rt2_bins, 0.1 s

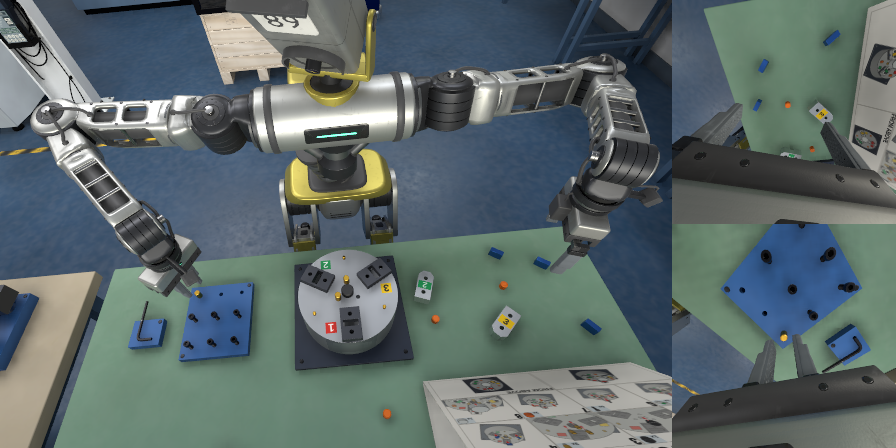R 252 -350 88, 0 1 -100, 87 -49 0, 25. L 289 400 182, 0 0 -100, 93 -36 0, 110. Base. Camera 610 -21 757, -59 0 -81, 9 99 -6

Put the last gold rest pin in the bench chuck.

0 127 127 123 128 129 127 198 128 128 128 128 128 128 0 128 128 128
